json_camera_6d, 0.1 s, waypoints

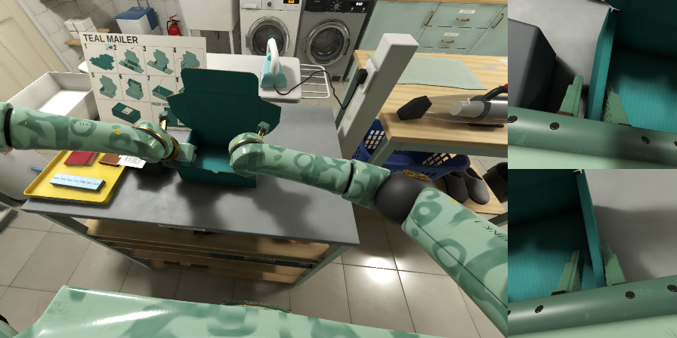R 4 -13 628, 7 8 99, 99 11 -8, 27. L -213 -42 651, 9 8 99, 99 13 -10, 27. Base. Head 6 53. Camera 526, 0 -60 -80
{"right": {"position": [0.004, -0.013, 0.628], "rotation": [0.119, -0.990, 0.071, 0.991, 0.113, -0.076], "gripper": 0.027}, "left": {"position": [-0.213, -0.042, 0.651], "rotation": [0.138, -0.988, 0.067, 0.986, 0.132, -0.098], "gripper": 0.027}, "base": [0.000, 0.000, 0.000], "head": [0.112, 0.930]}

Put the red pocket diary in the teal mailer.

{"right": {"position": [0.007, -0.044, 0.592], "rotation": [0.123, -0.957, 0.262, 0.992, 0.108, -0.072], "gripper": 0.030}, "left": {"position": [-0.213, -0.069, 0.620], "rotation": [0.154, -0.960, 0.233, 0.986, 0.136, -0.092], "gripper": 0.040}, "base": [0.000, 0.000, 0.001], "head": [0.110, 0.926]}
